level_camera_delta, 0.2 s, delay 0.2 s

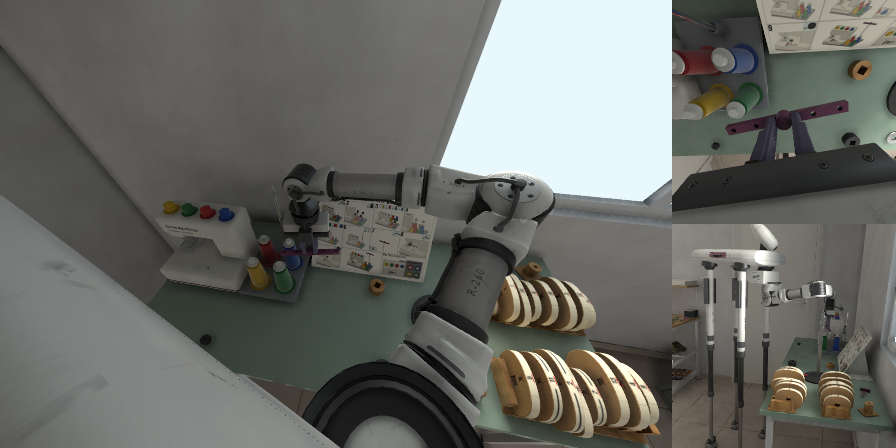R -74 504 394, -1 100 -1, 100 1 1, 21. Base. Head 29 46. Camera 1481, 0 72 70, 100 0 0

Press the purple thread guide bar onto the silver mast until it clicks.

R456438558500508500488
